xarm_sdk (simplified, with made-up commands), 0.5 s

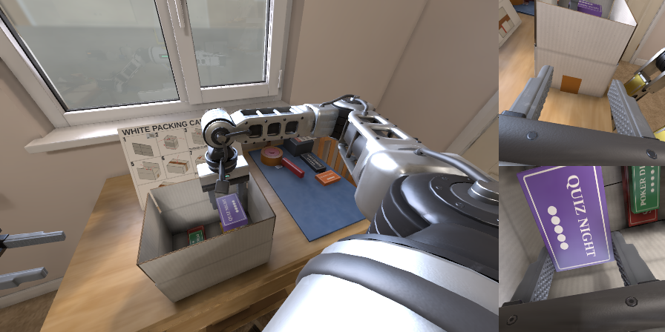R 365 -211 164, 0 0 -100, 36 93 0, 59. L 456 125 200, -34 -90 -26, -93 36 0, 60. Base. Head -42 38. Camera 104 -58 514, 59 -53 -62, -67 -74 0
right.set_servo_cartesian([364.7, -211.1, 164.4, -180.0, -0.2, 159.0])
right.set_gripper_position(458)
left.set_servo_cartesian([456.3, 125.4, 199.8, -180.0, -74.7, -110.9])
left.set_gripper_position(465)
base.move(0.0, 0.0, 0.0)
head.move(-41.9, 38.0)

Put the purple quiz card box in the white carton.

right.set_servo_cartesian([363.2, -211.7, 55.9, -180.1, -0.1, 159.0])
right.set_gripper_position(381)
left.set_servo_cartesian([456.3, 125.4, 199.5, -180.1, -74.7, -110.7])
